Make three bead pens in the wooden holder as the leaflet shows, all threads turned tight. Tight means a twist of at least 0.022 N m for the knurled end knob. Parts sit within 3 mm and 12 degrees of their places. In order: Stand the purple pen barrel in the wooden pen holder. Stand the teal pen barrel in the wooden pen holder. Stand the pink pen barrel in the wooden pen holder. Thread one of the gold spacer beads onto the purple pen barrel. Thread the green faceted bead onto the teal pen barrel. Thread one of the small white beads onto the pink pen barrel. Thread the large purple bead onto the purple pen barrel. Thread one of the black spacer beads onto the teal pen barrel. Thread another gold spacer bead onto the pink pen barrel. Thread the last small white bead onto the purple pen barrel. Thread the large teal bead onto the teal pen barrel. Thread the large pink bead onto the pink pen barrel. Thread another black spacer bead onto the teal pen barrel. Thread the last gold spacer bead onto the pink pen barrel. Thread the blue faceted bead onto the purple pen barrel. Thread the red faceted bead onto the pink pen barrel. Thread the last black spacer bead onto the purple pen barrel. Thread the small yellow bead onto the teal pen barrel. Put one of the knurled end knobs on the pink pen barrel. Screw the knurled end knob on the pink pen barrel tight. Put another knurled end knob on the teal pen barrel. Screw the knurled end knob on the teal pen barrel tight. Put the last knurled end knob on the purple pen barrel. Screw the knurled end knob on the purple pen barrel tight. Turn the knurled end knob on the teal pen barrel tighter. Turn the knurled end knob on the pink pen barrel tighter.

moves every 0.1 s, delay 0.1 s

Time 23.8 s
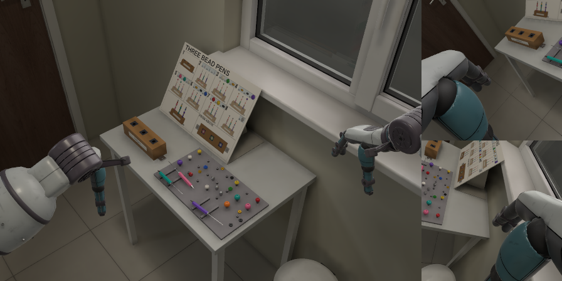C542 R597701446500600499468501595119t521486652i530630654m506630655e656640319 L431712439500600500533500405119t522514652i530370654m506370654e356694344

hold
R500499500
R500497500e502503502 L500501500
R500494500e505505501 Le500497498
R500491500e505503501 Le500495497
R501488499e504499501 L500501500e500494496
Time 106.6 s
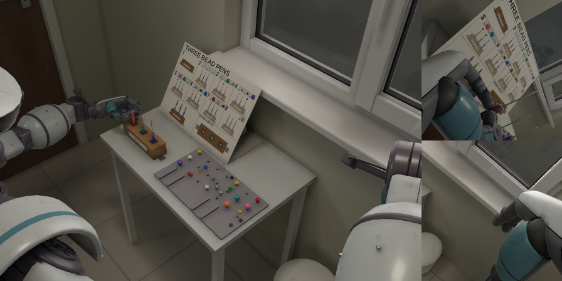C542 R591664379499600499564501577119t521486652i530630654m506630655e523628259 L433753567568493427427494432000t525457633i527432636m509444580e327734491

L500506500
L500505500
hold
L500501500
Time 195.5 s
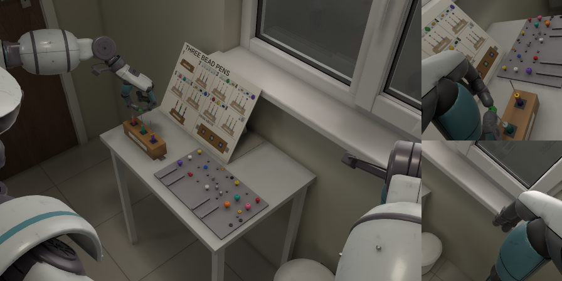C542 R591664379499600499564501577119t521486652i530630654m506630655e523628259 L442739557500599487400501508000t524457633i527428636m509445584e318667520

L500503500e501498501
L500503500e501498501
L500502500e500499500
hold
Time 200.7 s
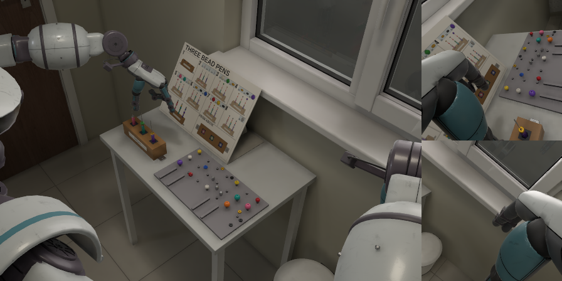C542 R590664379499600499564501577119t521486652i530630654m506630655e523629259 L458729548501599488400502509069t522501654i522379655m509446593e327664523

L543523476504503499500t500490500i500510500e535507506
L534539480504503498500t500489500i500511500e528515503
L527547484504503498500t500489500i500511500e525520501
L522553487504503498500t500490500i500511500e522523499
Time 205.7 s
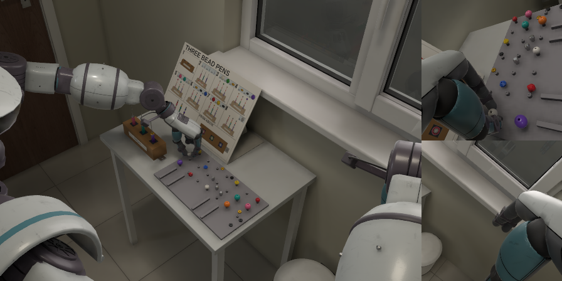C542 R591664379499600499564501577119t521486652i530630654m506630655e523628259 L485765531504600499402504519001t521457653i524427655m508446580e352679524

L472463520499501500500e472484501
L465462525e469483500
L465463524499501501500
L465463525500501501500
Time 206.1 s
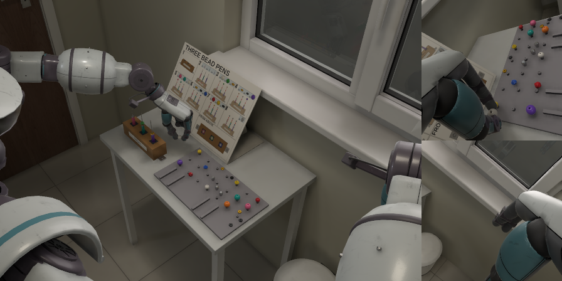C542 R591664379499600499564501577119t521486652i530630654m506630655e523629259 L477752537504600499402504519001t521457653i524426655m509445579e341672525

L465465525
L463468527499501500500e473487496
L460473529499502500500e473488495
L457480531e474492494
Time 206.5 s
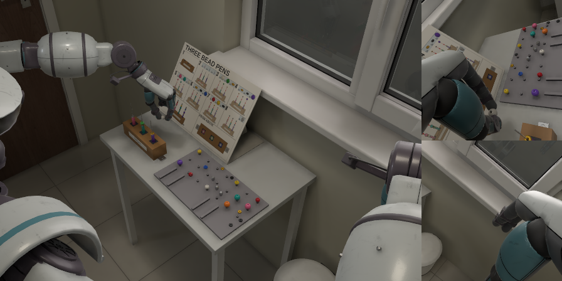C542 R591664379499600499564501577119t521486652i530630654m506630655e523629259 L461735548504600499402504521001t521457653i524426655m509445579e329666523

L456487532e475496493
L456493532500501501500t502491498m500499499e478497493
L456499531e481498494
L464501526e485498495
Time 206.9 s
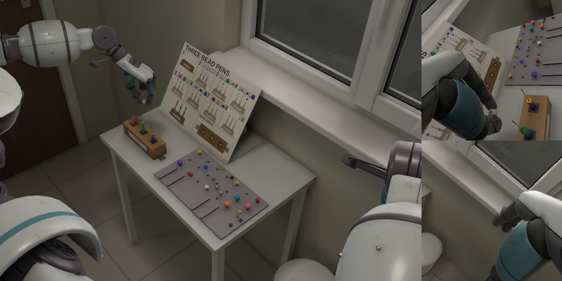C542 R591664379499600499564501577119t521486652i530630654m506630655e523628259 L443729561504600499403504522001t521457653i524426655m509445579e318664520

L474502519
L487500510
hold
hold
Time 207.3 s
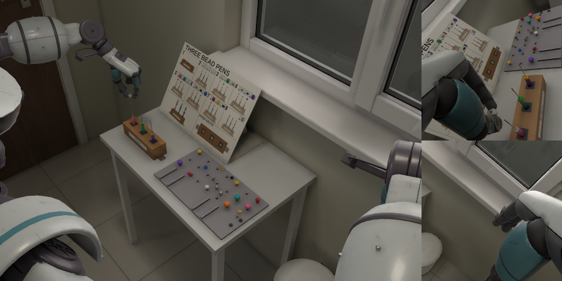C542 R591664379499600499564501577119t521486652i530630654m506630655e523629259 L432729569504600499403504523002t522457653i524427655m509444578e313664519

hold
L500501500
L499503500
L499505499500501500500
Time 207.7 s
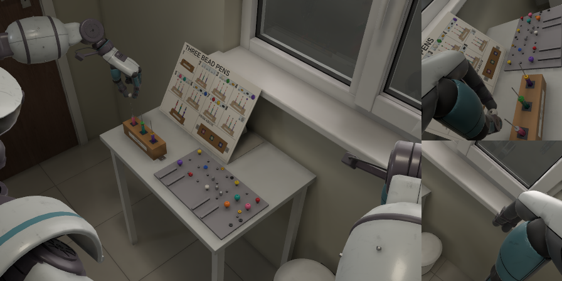C542 R591664379499600499564501577119t521486652i530630654m506630655e523629259 L432729569503600499403503523001t522457653i524427655m509444578e313664519

L499505498
L500505498
L499505498
L499506498
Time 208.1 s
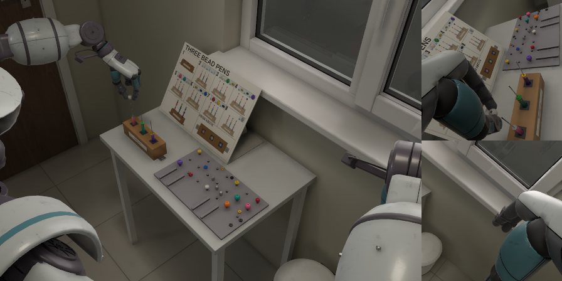C542 R591664379499600499564501577119t521486652i530630654m506630655e523629259 L432731569503600499403503524001t522457653i524427655m509444578e313664519

L499506498
L500506499
L500505499
L500504500
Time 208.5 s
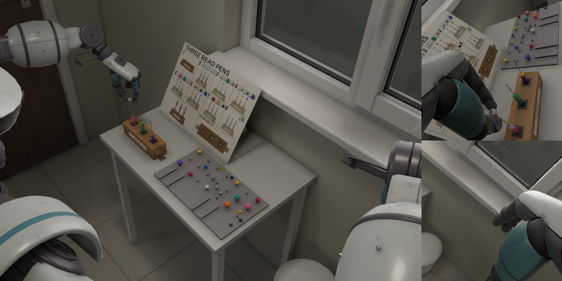C542 R591664379499600499564501577119t521486652i530630654m506630655e523629259 L431734568503600499403503524001t522457653i524427655m509444578e313665518

L500503500
L500503500
L500503500
L500503500
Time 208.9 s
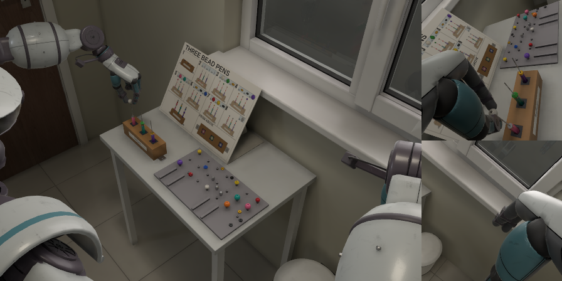C542 R591664379499600499564501577119t521486652i530630654m506630655e523629259 L431735568503600499403503524001t522457653i524427655m509444578e313666518

L500502500
L500503500
L500503500
L500504500
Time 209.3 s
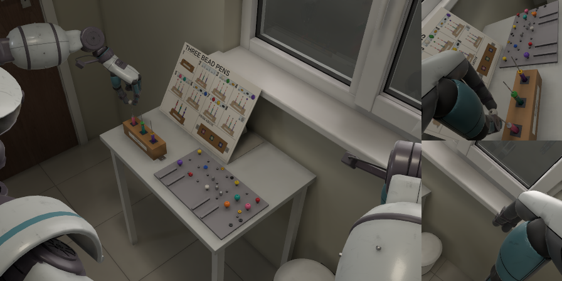C542 R591664379499600499564501577119t521486652i530630654m506630655e523629259 L431736568503600499403503524001t522457653i524427655m509444578e313666518

hold
hold
hold
L500508500
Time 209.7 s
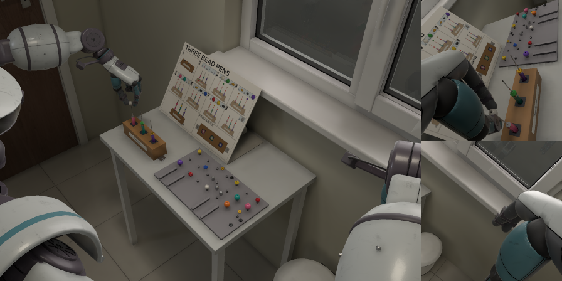C542 R591664379499600499564501577119t521486652i530630654m506630655e523629259 L431737568503600499403503524001t522457653i524427655m509444578e313667518

L500517500
L500524500
L500523501e503506500
L499522500e502505500
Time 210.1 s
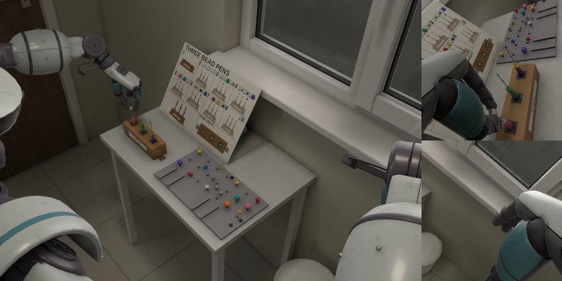C542 R591664379499600499564501577119t521486652i530630654m506630655e523629259 L431744568503600499403503524001t522457653i524426655m509444578e314669518

L500519500t501493498i501506498e502505500
L500512499t500498499i500502499
Lt500501500i500499500
L500500500
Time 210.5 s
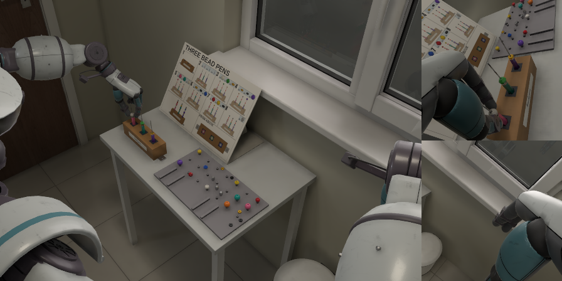C542 R591664379499600499564501577119t521486652i530630654m506630655e523629259 L431750568503600499403503524002t522458653i524426654m509444578e315671518

Lt500501500i500499500
Lt500501500i500499500
Lt500503500i499497500
Lt500504500i499497500
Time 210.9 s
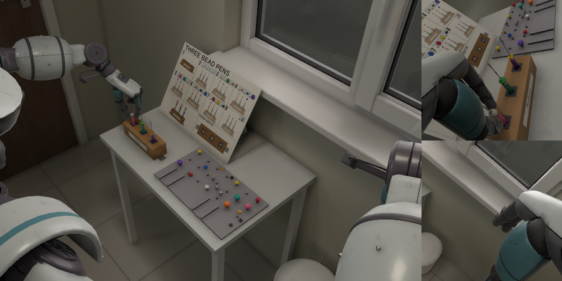C542 R591664379499600499564501577119t521486652i530630654m506630655e523629259 L431750568503600499403503524005t522459653i524424655m509444578e315671518

Lm500500502
Li500499500m500504505
Li500499500m500501507
Lm500501510
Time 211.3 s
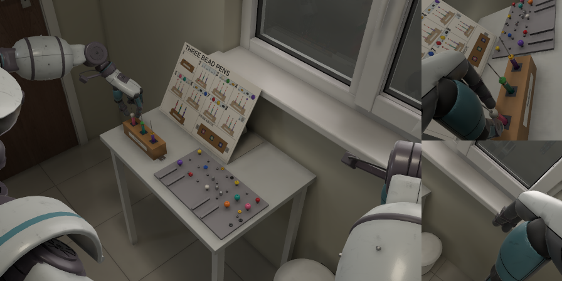C542 R591664379499600499564501577119t521486652i530630654m506630655e523629259 L431750568503600499403503524009t522463653i523421655m509446582e315671518

hold
Lm500500506
hold
L500498500m500500503
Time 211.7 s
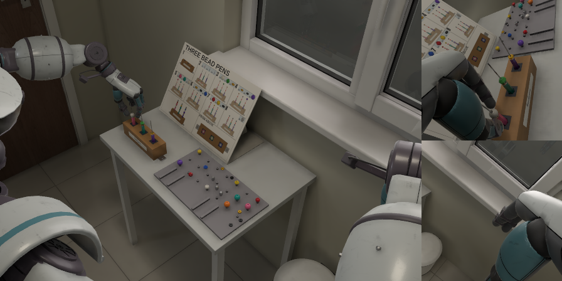C542 R591664379499600499564501577119t521486652i530630654m506630655e523629259 L431750568503600499403503524009t522463653i523421655m509446591e315671518

L500489500
L500477500
L500464500
L501458498500499500500t500502500i500498500e493484499
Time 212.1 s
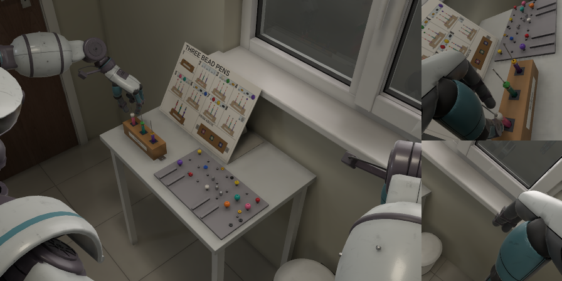C542 R591664379499600499564501577119t521486652i530630654m506630655e523629259 L431744568503600499403503524009t522463653i523421655m509446593e314670518

L505460490500498500500t500504500i500497500e493483499
L511466479500497500500e492486498
L518479466499495500500i499498500e493490498
L523489457499493500500
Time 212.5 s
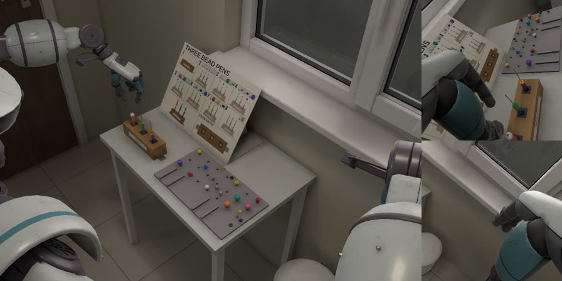C542 R591664379499600499564501577119t521486652i530630654m506630655e523628259 L434729562504600500402504520014t521466653i523418655m509446593e311664518

L527497453500492500500
L529502454500492500500
L532510458500492499500e509499504
L534518464499492499500
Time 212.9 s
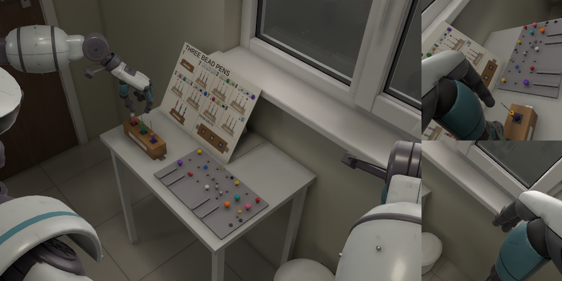C542 R591664379499600499564501577119t521486652i530630654m506630655e523628259 L445728544503600500400503509014t521467653i523418655m509446593e311662518

L535528471499492499500
L535536477500492500500
L534540483500492500500
L534541486500492499500e532516507
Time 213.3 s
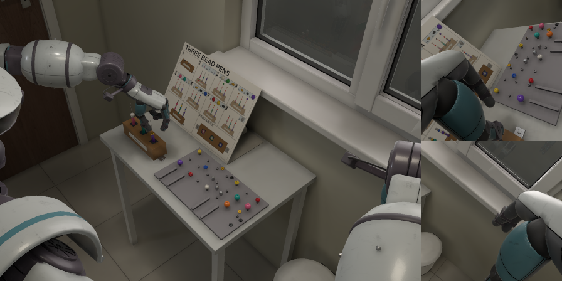C542 R591664379499600499564502577119t521486652i530630654m506630655e523629259 L460740533503600500400503497014t522467653i523418655m509446593e320665521

L533542487501492499500
L532540487501493499500
L526534489501494500500
L519524493501495499500
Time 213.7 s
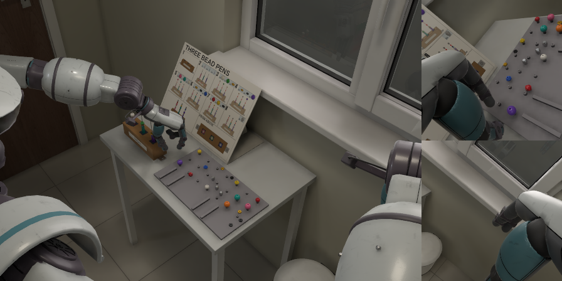C542 R591664379499600499564502577119t521486652i530630654m506630655e523628259 L473756527504600499401503487014t522467653i523418655m509446593e334672523

L510512497
hold
hold
hold
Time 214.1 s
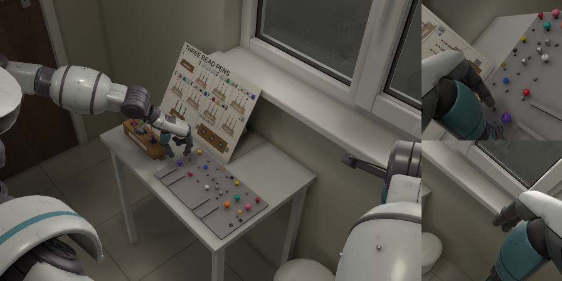C542 R591664379499600499564501577119t521486652i530630654m506630655e523628259 L477761526504600500401504484014t522467653i523418655m509446593e339677523

L501506497
L502511494500501501500
L501515494
L501514497e504504500
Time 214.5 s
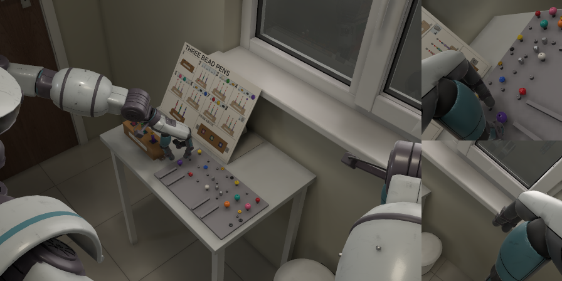C542 R591664379499600499564501577119t521486652i530630654m506630655e523628259 L477763524504600500401504485014t522467653i523418655m509446593e339678523

L500515498e503504500
L500512500
L500508500
hold
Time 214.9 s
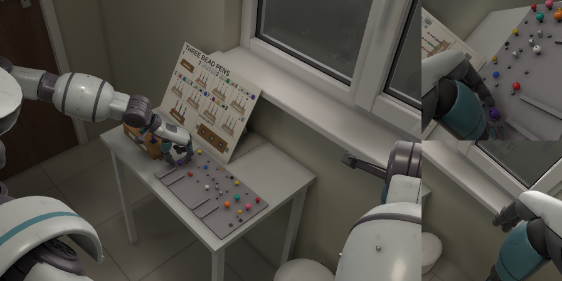C542 R591664379499600499564501577119t521486652i530630654m506630655e523629259 L477769524503600500401503485014t522467653i523418655m509446593e341680523

hold
Lt500498500i500501500
Lt500494500i501504500
hold
Lt500495500i501504500
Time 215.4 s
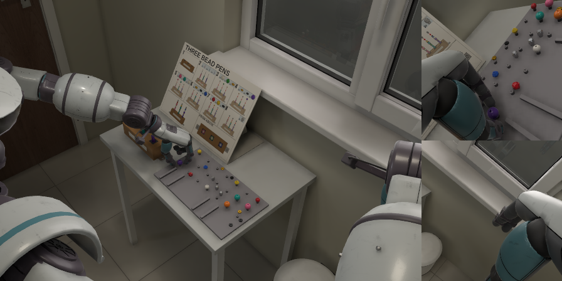C542 R591664379499600499564501577119t521486652i530630654m506630655e523629259 L477769523504600501401504485010t522463653i523420655m509446593e341681523

Lt500496500i500504500
Lt500496500i500504500
Lt499500500i499500500
Lt500497499i500503499m500500499
Lt500493498i501507498m500500496
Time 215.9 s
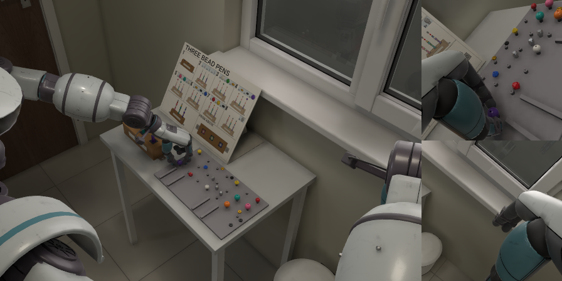C542 R591664379499600499564501577119t521486652i530630654m506630655e523629259 L477769523504600501401504485005t522460654i524423655m509446593e341681523

Lt501491497i501509497
Lm500500496
Lt501491498i501509498m500500496
Lt501491498i501508498m500500496
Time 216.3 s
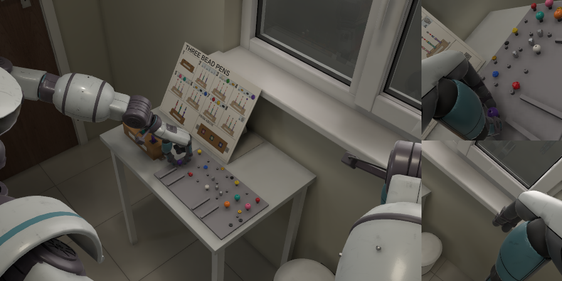C542 R591664379499600499564501577119t521486652i530630654m506630655e523629259 L477769524504600501401504485004t521459653i524424654m509446589e341681523

Lm500500496
Lm500500496
L500499500
L500494500m500500496
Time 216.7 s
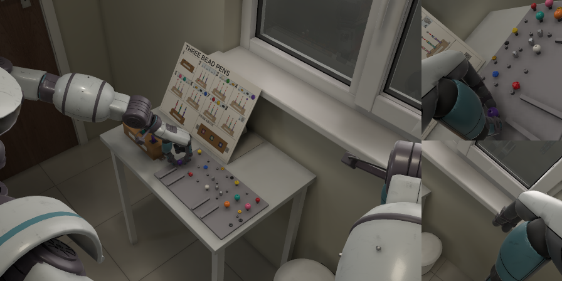C542 R591664379499600499564501577119t521486652i530630654m506630655e523629259 L477769523504600501401504485004t521459653i524424655m509446584e341681523

L500487500
L499479501500499500500
L496474503500498500500m500499498
L488468509500494500500
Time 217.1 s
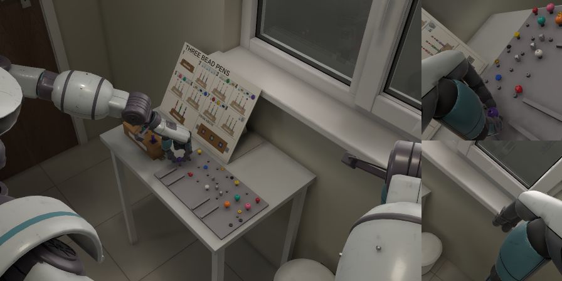C542 R591664379499600499564501577119t521486652i530630654m506630655e523629259 L477765524504600501401504484004t521459653i524424655m509446580e340679523

L480465516500489500500e476483499
L474463522500485500500e471480498
L472463522500485500500
L472463522500485500500
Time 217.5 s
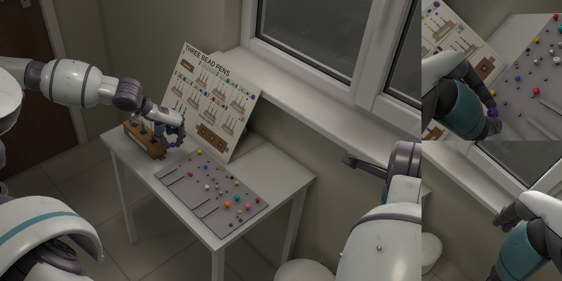C542 R591664379499600499564501577119t521486652i530630654m506630655e523629259 L471753528504600501404504474004t521459653i524424655m509445579e331673523

L473464522500485500500
L473465522500485500500
L474468521500485501500
L477477518500488501500
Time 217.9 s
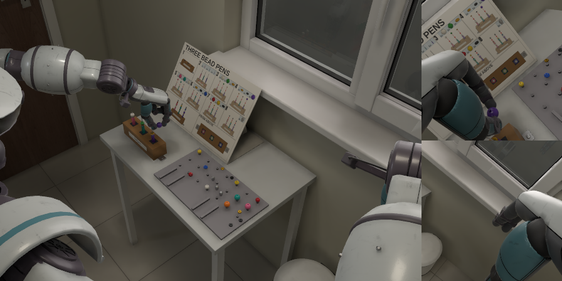C542 R591664379499600499564501577119t521486652i530630654m506630655e523629259 L460738537504600502412505454004t521459653i524424655m509445579e319667521

L482488514500492501500e487492496
L490496509500496501500e493494498
L496498504
hold
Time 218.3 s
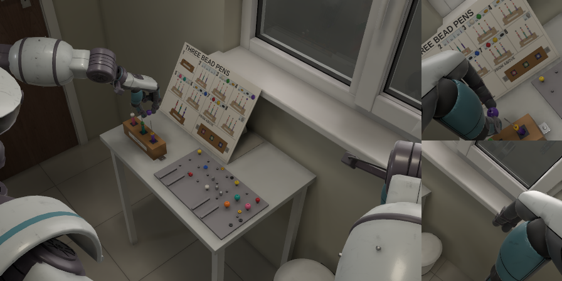C542 R591664379499600499564501577119t521486652i530630654m506630655e523628259 L451729545504600503420504440004t521459653i524424655m509445579e314664519

hold
hold
L501502499
L502504498
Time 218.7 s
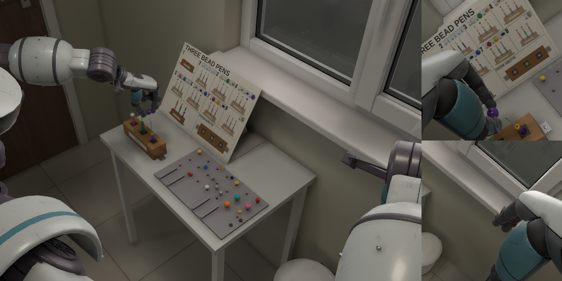C542 R591664379499600499564501577119t521486652i530630654m506630655e523628259 L451729545503600503420504440004t521459653i524424655m509445579e314664519

L502506497
L501506497
L501505497
L501504497
